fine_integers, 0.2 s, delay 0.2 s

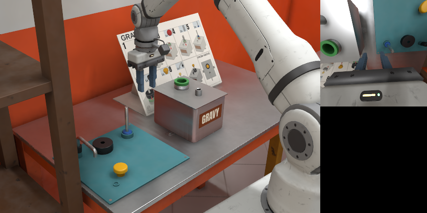R 709 -116 928, 0 0 -100, -9 100 0, 38. Base. Camera -231 582 1480, 69 -55 -47, -62 -78 1
70926,-11631,92822,1416,-31343,33,3762,0,0,0

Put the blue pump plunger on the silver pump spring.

71834,-5039,90101,1421,-31463,13,3762,-3,0,0
